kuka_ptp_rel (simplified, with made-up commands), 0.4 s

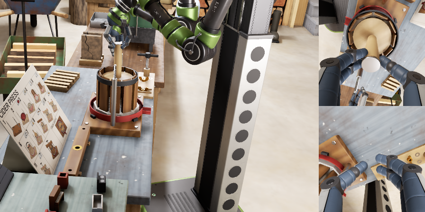R joints 54 -13 116 41 -107 89, 301 -409 202, 0 0 -100, -68 -74 0, 14, tips 0 -16 145, 12 15 147, -12 15 147. L joints -58 11 113 -29 -96 -138, 366 -143 331, -3 -2 -100, 99 -10 -3, 21, tips 0 20 144, 12 -15 145, -12 -21 146. Torso joints 738. Base. Camera 838 1478 905, -35 -83 -44, -93 35 8

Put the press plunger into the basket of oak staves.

R: PTP_REL {A1 0.00, A2 0.03, A3 -0.05, A4 0.00, A5 0.00, A6 -0.01}
R: GRIP(13.6)
L: PTP_REL {A1 0.13, A2 -2.83, A3 -5.72, A4 0.08, A5 7.54, A6 4.03}
L: GRIP(5.7)
